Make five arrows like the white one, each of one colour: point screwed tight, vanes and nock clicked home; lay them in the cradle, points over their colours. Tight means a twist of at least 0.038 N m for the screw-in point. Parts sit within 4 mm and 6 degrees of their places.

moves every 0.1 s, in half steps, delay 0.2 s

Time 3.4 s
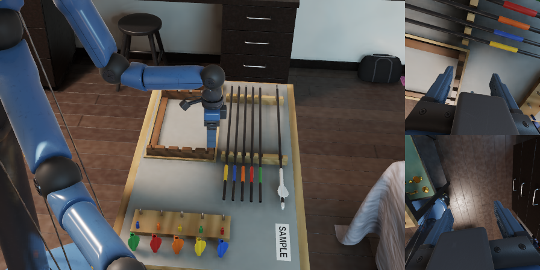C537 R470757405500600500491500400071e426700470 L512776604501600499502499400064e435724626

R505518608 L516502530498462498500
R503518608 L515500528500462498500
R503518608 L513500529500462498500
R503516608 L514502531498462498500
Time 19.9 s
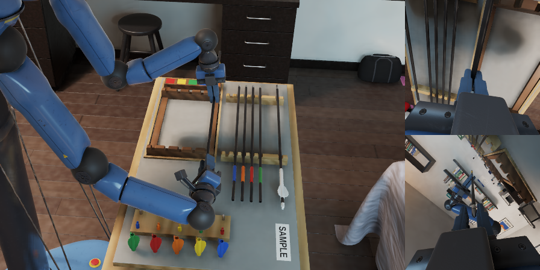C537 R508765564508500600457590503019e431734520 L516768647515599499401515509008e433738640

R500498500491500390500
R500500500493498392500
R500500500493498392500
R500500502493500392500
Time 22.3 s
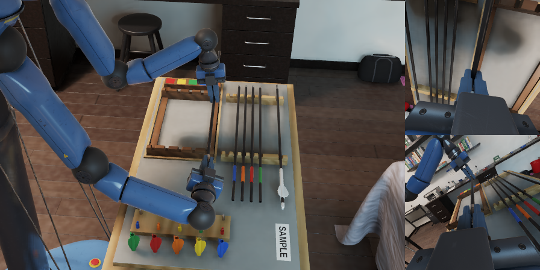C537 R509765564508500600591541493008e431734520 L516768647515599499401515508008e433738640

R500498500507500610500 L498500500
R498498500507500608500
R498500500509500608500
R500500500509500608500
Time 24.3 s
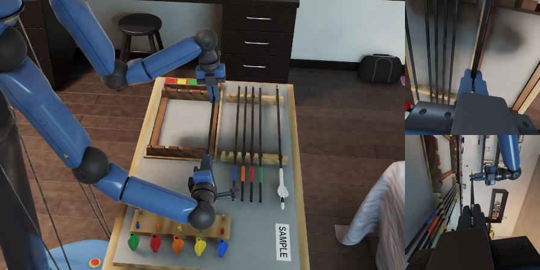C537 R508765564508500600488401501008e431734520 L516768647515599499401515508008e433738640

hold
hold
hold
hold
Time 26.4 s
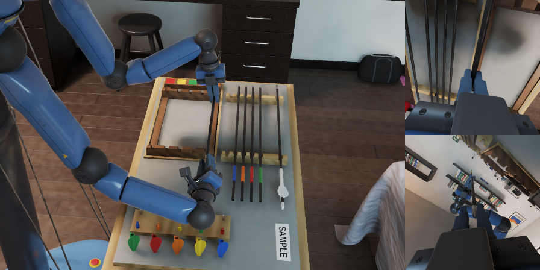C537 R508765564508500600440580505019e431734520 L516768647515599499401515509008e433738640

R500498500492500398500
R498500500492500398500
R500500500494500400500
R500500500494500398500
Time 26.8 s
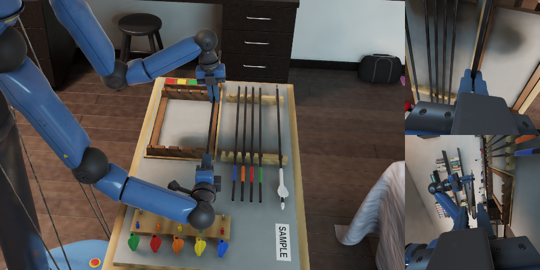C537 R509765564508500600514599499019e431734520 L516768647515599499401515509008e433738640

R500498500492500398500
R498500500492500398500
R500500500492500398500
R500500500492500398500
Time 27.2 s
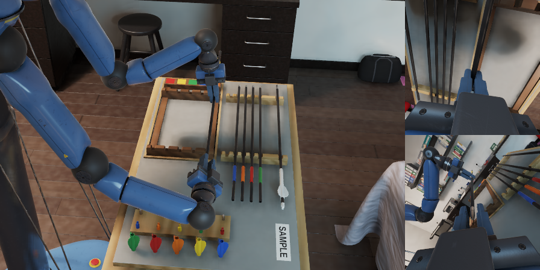C537 R509765564508500600579561494019e431734520 L516768647515599499401515509008e433738640

R500498500494500398500
R498498500494500400500
R500500500492500398500
R500500500492500398481
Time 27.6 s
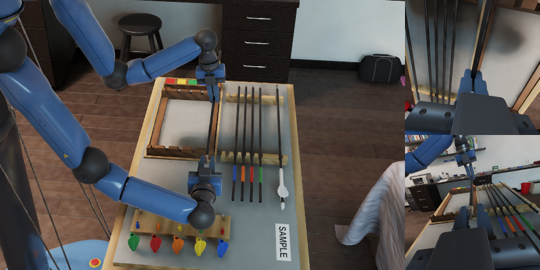C537 R509765564508500600599487492019e431734520 L516768647515599499401515509008e433738640

R500498500494500400500
R498500500495500406500
R500500500495500440500 L500500500500500500500
R500498500498500486500
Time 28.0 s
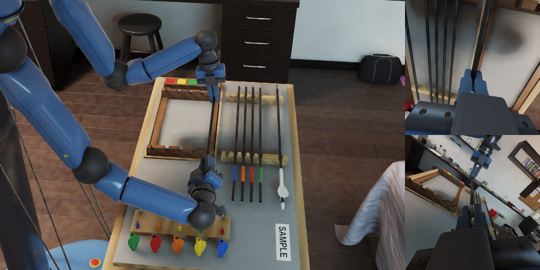C537 R508765564508500600562422495009e431734520 L516768647515599499401515508008e433738640

R500498500503500544500
R500500500506500588500
R500500500506500606500
R500498500507500608500
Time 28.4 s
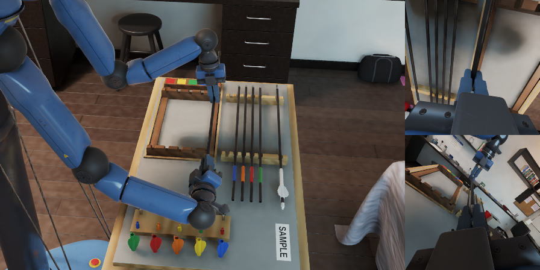C537 R509765564508500600568427495008e431734520 L516768647515599499401515508008e433738640

R498498500507500608500
R498500500507500610500
R500500500507500610500
R500500500509500608500
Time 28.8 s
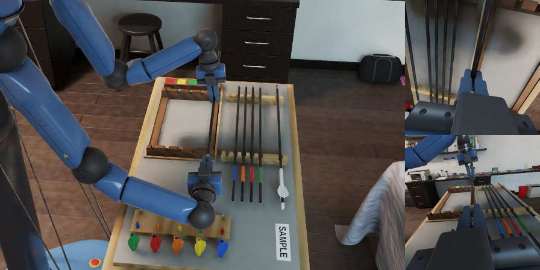C537 R508765564508500600600500492008e431734520 L516768647515599499401515508008e433738640

R500500500509500608500
R500498500507500610500
R500498500507500610500
R498500500509500608500
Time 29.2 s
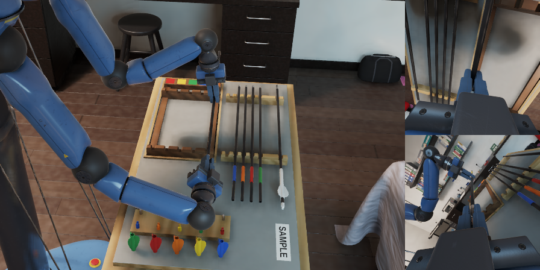C537 R509765565508500600567574495008e431734520 L516768647515599499401515508008e433738640

R498500500509500608500
R500498500507500610500
R500498500507500610500
R500500500509500608500
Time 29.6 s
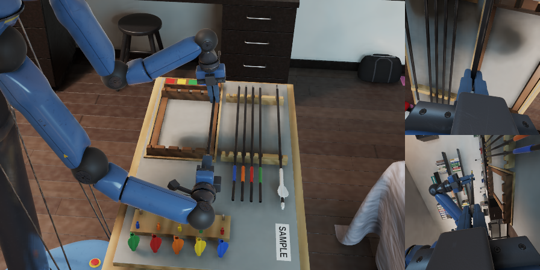C537 R508765565508500600490599501008e431734520 L516768647515599499401515508008e433738640

R500500500509500608500
R500498500509500608500
R498498500507500608500
R498498500507500610500 L498498500500502500500
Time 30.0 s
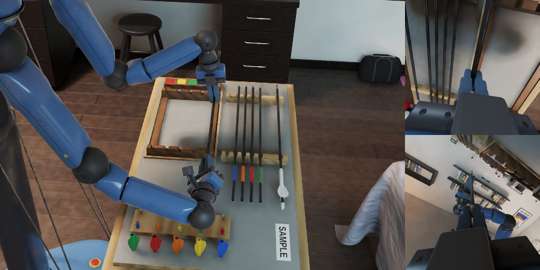C537 R509765565508500600420559506008e431734520 L516768647515599499401515508008e433738640

R498500500509500610500
R500500500509500610500
R500498500507500608500 L500500500
R500498500507500608500
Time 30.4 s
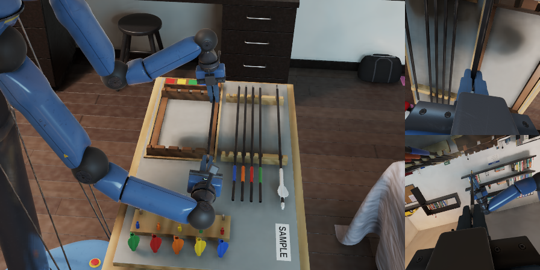C537 R508765565508500600402480508008e431734520 L516768647515599499401515508008e433738640

R500500500507500610500
R500500500509500610500
R500498500507500608500
R500498500506500600511
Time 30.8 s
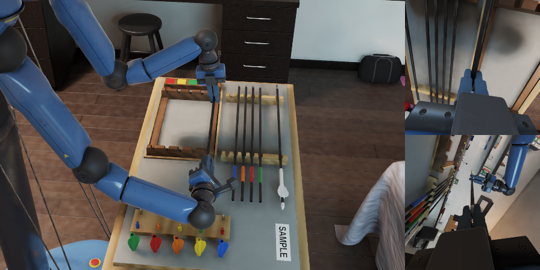C537 R509765565508500600450414504008e432734520 L516768647515599499401515508008e433738640

R498500500505500564500
hold
hold
hold
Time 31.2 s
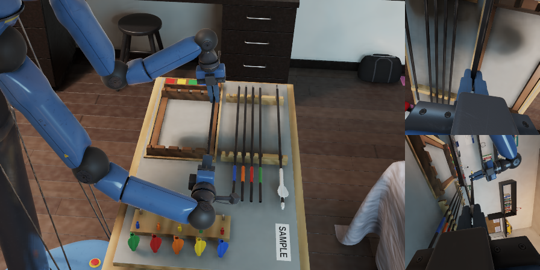C537 R508765565508500600506400499009e432734520 L516768647515599499401515508008e433738640

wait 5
R498498500
hold
hold
hold
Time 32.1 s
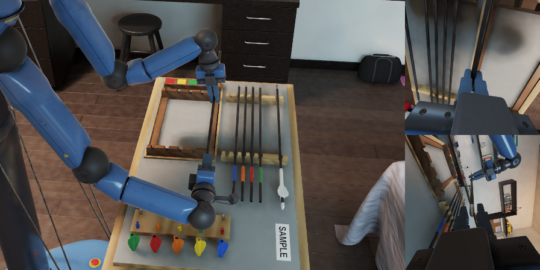C537 R508765565508500600506400499019e431734520 L516768647515599499401515509008e433738640

R500500500497500454500
R500500500493500408500
R500498500492500394500
R500498500493500392500
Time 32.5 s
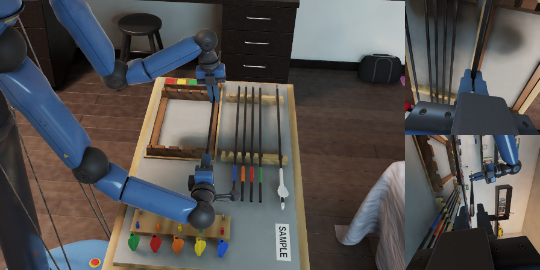C537 R508765565507500600482402501019e431734520 L516768647515599499401515509008e433738640

R500500500493500392500
R500500500493500392500
R498500500493500392500
R498498500493500392500
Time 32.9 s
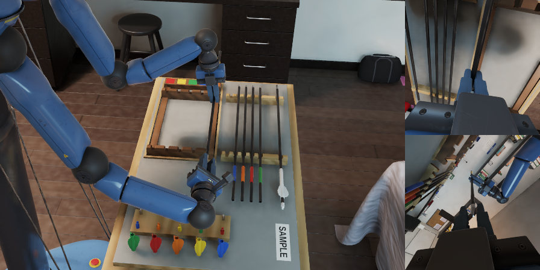C537 R508765565508500600416446507019e431734520 L516768647515599499401515509008e433738640

R500498500493500392500
R500500500493500392500
R500500500493500392500
R500500500493500392500
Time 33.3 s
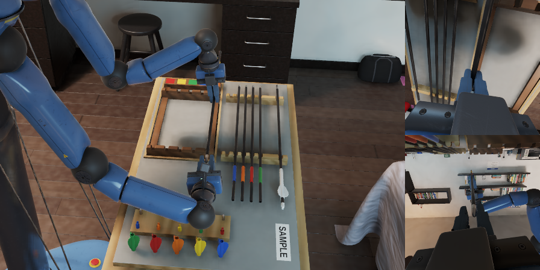C537 R508764565508500600404526507019e431734520 L516768647515599499401515509008e433738640

R500498500493500392500
R498498500491500392500
R498500500491500392500
R500500500493500392500
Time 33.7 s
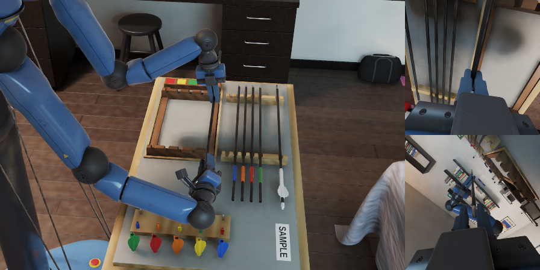C537 R508764565508500600454589504019e431734520 L516768647515599499401515509008e433738640

R500498500493500392500
R500500500493500392500
R500500500493500392500
R500498500491500392500
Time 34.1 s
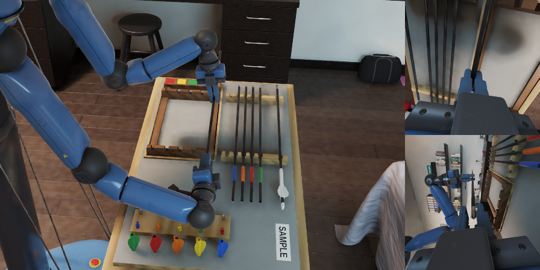C537 R508764565508500600524597498019e431734520 L516768647515599499401515509008e433738640

R498500500491500392500
R498500500493500392500
R500500500493500392500
R500500500493500392500
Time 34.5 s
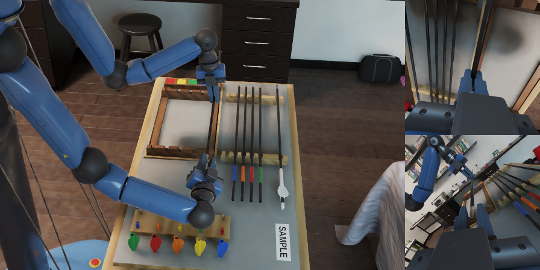C537 R508765565508500600592539493019e431734520 L516768647515599499401515509008e433738640

R500500500493500392500
R500498500491500392481
R500498500491500392500
R498500500494500398500
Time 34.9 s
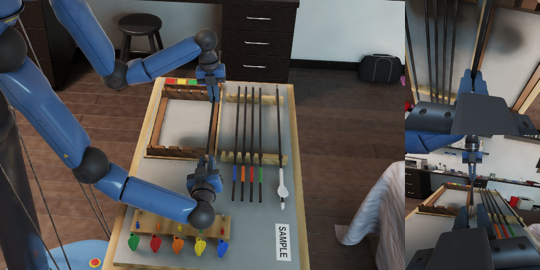C537 R508765565508500600591458493019e431734520 L516768647515599499401515509008e433738640

R498500500497500436500
R500500498498500486500
R500498500503500544500
R500498500506500588500 L500500500500500500500
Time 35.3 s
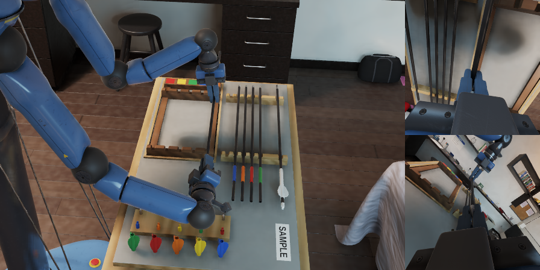C537 R508765565508500600553415496008e431734520 L516768647515599499401515509008e433738640

R500500500506500604500
R500500500506500606500
R500500500507500608500
R500498500507500610500
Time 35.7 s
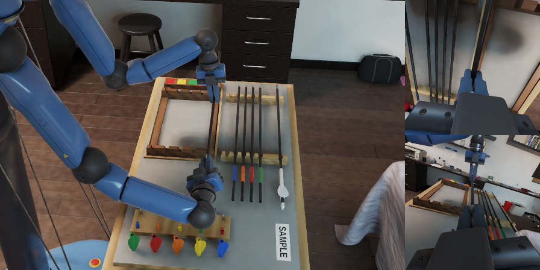C537 R508765565508500600593464493008e431734520 L516768647515599498401515508008e433738640

R498498500507500608500
R498500500507500608500
R500500500507500608500
R500498500507500608500
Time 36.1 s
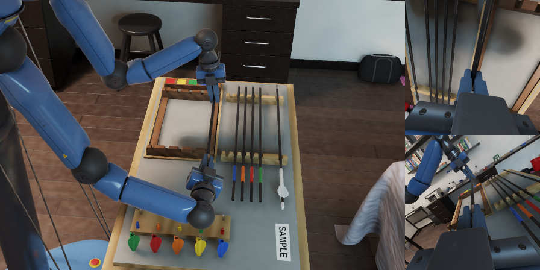C537 R508764565508500600593535492008e431734520 L516768647515599498401515508008e433738640

R500498500509500608500
R500500500509500608500
R500500500509498608500
R498498500509498608500
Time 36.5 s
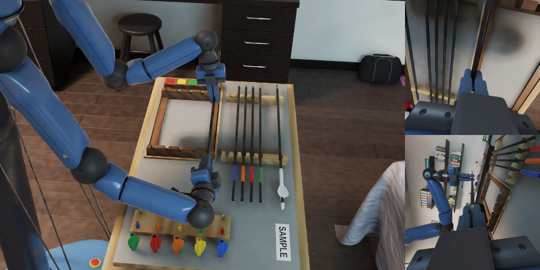C537 R508765565508500600528596498008e431734520 L516768647515599499401515508008e433738640

R498498500507500608500 L498498500500502500500
R498500500507500610500
R500500498509500608500
R500498498509500608500 L500500500
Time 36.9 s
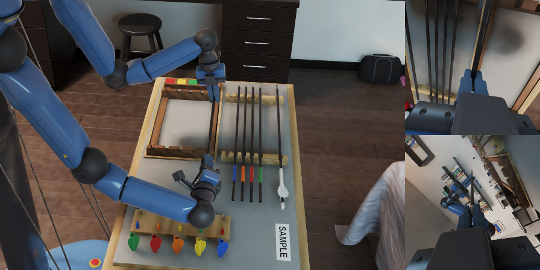C537 R508765565508500600448585504008e431734520 L516768647515599499401515508008e433738640

R500498500507500608500
R500500500507500608500
R500500500507500608500
R500500498507500608500
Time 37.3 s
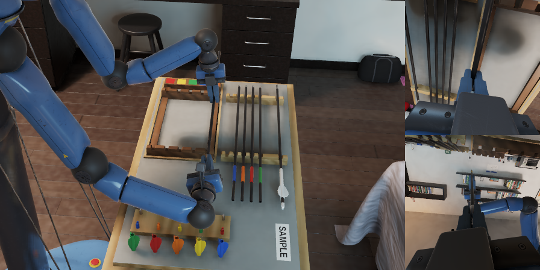C537 R508764565508500600405529507008e431734520 L516768647515599499401515508008e433738640

R500498498507500610500
R498500500507500610500
R498500500509500608500
R500500500509500608500
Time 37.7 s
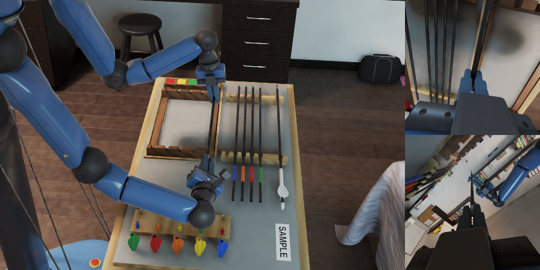C537 R508764565508500600420441506008e431734520 L516768647514599499401514508008e433738640

R500498500507500610500
R500498500506500602511
R498500500503500562500
R498500500503500522500
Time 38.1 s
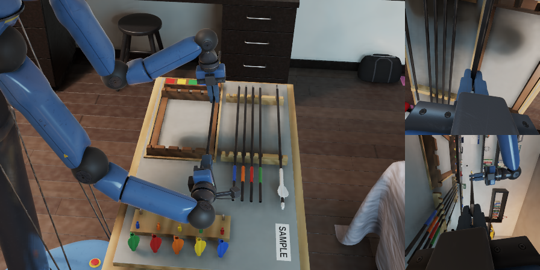C537 R508764565508500600489401501008e431734520 L516768647514599499401514509008e433738640

hold
hold
hold
R500498498496500452500 L500498504
R500498498493500406500 L499498512
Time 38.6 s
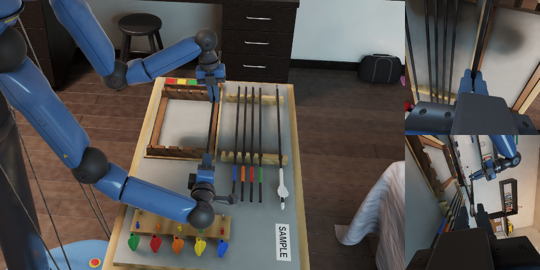C537 R508765565508500600507400499019e431734520 L516768647515599499401515509008e433738640

R500500498491500392500 L500500520
R500500498493500392500 L501500526500498500500
R500500498493500392500 L501498524500496500500
R500498498493500392500 L502498516498492500500
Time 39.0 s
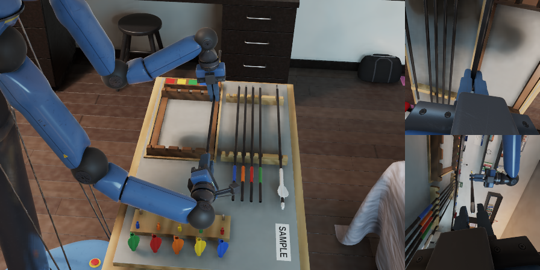C537 R508765565508500600453412504019e431734520 L516768650515599499401515509008e433738641

R498500498493500390500 L501500508498482500500
R500500498493500390500 L500500502496472500500
R500500498493500392500 L498500498494464501500
R500498498491500392500 L498498500494456501500
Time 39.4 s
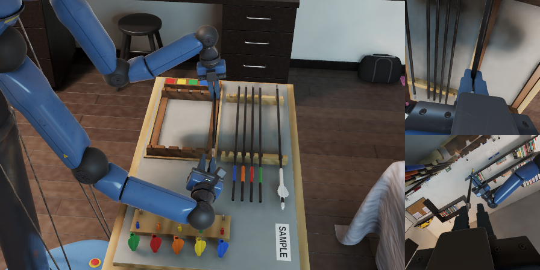C537 R508765564508500600403475508019e431734520 L516768654515599499401515501008e434738642

R498498498491500390500 L500498500492448501500
R498500498492500398513 L500498500490444499500
R499502492491496437500 L498500500492442499500
R498506486487494475500 L498500500492442501500
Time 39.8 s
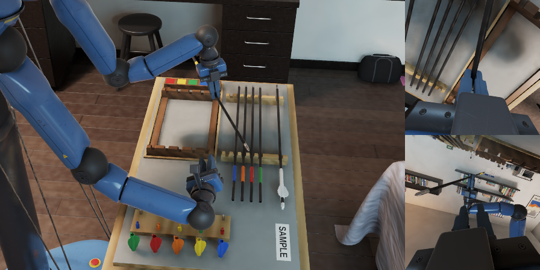C537 R508764564508500600417555506019e431734520 L516768653514599499406513467008e434738642

R497512476481492490500 L500498498490442501500
R496516466473490491500 L502498500490442501500
R495516460467488492500 L500500500492442501500
R495518460465488492500 L498500500492442501500
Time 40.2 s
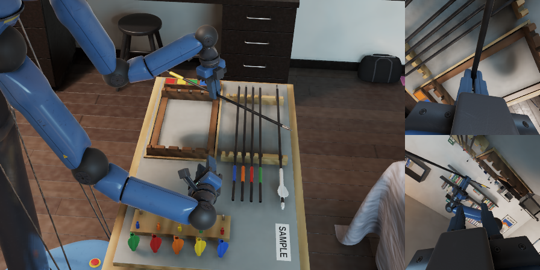C537 R508766561505509599437578496032e432734519 L516768653515599499430509429008e433738642

R495520460465488490500 L498500500492442499500
R495518458465488490500 L500498500490442499500
R495518456465488490500 L500498500490442501500
R497518456467486490500 L500498500492442501500
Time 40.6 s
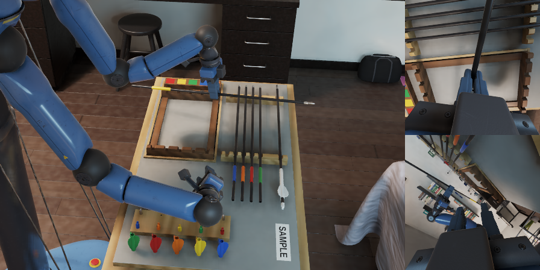C537 R507770552497534594444578470032e433733517 L516768653515599499469504405008e433738642

R497518458467486490500 L500500500492442501500
R497518456465488490500 L500500500492442499500
R497518456465488490500 L500500500492442499500
R497516456465488490500 L498500500490442501500
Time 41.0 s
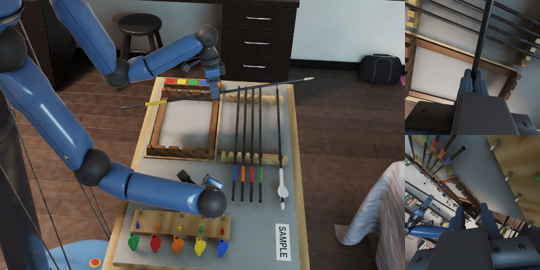C537 R506774543493555583453572448032e434732516 L516768653515599499508498400008e434738642

R497516456465488490500 L498498500490442501500
R497516454467486490500 L500498500492442499500
R499516454467486490500 L500500500492442499500
R499516454465488490500 L500500500490442501500
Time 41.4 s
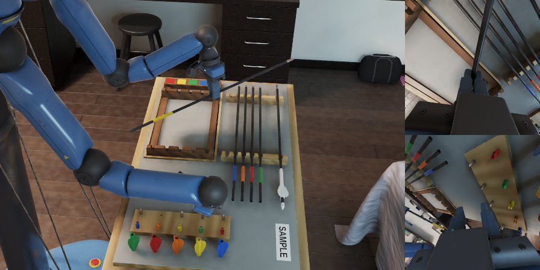C537 R505778532491578562465555424032e433732516 L516768654514599499556491417008e434738642

R499514454465488490500 L500498500490442501500
R499512454467488490500 L500498500492442501500
R499512454465488490500 L498500500492444501500
R498514452465488492500 L498500500492450501500
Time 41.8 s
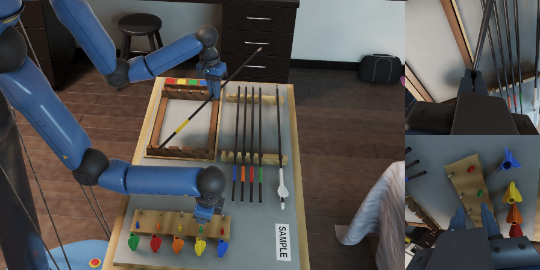C537 R505782522492592538477535409032e432733518 L516768653515599498586486451008e434738642

R501512454467488492500 L500498500496462500500
R501510460471490491500 L500498500498476500500
R500506470477492493500
R498504480485494496500
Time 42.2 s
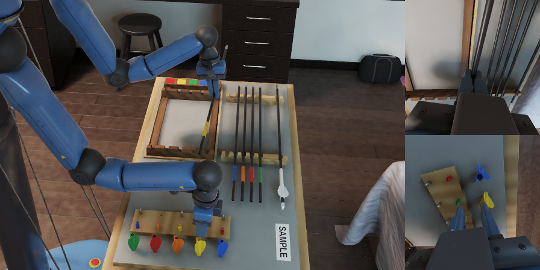C537 R505785511496599512487512402032e429735520 L516768654514599499598486487008e434738642

L500500500500500500500
R500500498
hold
hold
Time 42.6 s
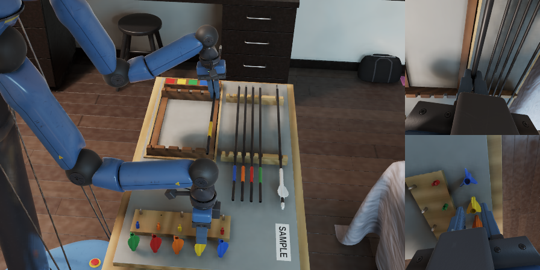C537 R505786506500600501492501400032e427736521 L516768654514599499599486491008e434738642

R500506502
R500514502
R500524500
R502532500
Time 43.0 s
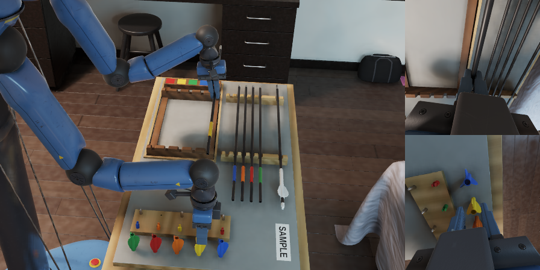C537 R505787506499600501492501400032e427736521 L516768654514599499599486491008e434738642

R500534500
R500532500
R500526500
R500518500
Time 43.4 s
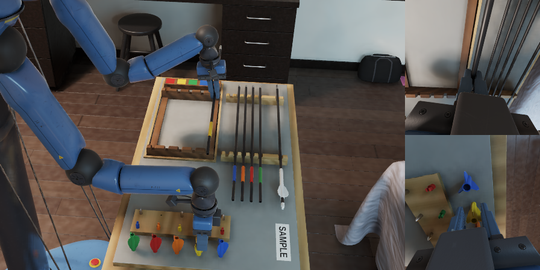C537 R505794506499600501492501400032e427736521 L516768654514599499599486491008e434738642

hold
R498502500
R500500500498500498468
R500500500
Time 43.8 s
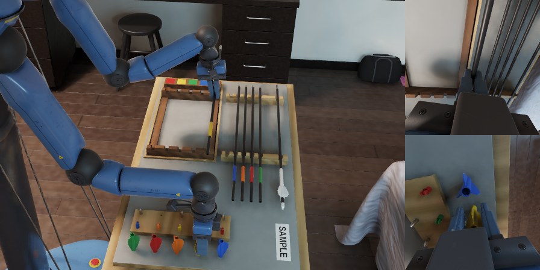C537 R505797506499600501492501400032e427736521 L516768654514599499599486491008e434738642

R500500500500500500500
hold
hold
hold
